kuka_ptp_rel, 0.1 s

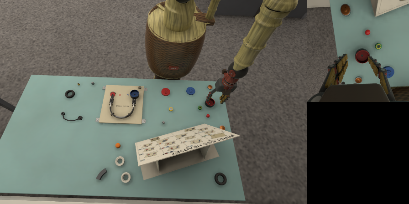R joints -36 37 23 114 -1 5 37, 380 257 54, 0 0 -100, 0 -100 0, 71. Torso joints 361. Base. Camera 851 -122 887, -47 1 -88, -3 100 2

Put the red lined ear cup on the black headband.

PTP_REL {A1 0.04, A2 0.02, A3 0.00, A4 -0.01, A5 0.06, A6 -0.01, A7 -0.10}
